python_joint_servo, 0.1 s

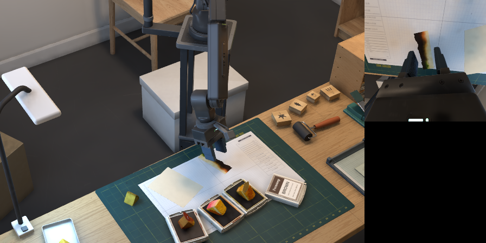R joints -12 50 92 31 28 107, 493 110 814, 17 29 -94, 86 -52 0, 39. Camera 1789 246 2117, -73 -13 -67, -19 98 1
arm.servo_j([-0.214, 0.868, 1.606, 0.545, 0.491, 1.865])
arm.gripper.move(0.039)

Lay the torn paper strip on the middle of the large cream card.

arm.servo_j([-0.217, 0.867, 1.609, 0.551, 0.487, 1.858])
